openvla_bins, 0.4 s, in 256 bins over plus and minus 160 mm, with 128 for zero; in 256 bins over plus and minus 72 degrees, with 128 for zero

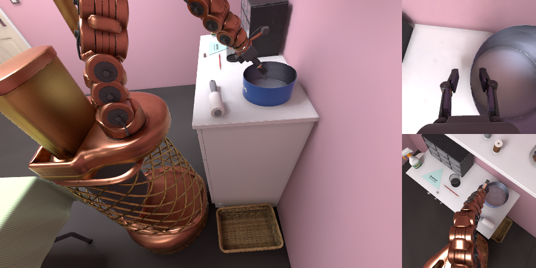R 261 -288 789, 72 40 57, 14 72 -68, 45. Camera 1323, -13 -67 -73

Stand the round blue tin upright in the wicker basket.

128 128 128 128 128 128 12
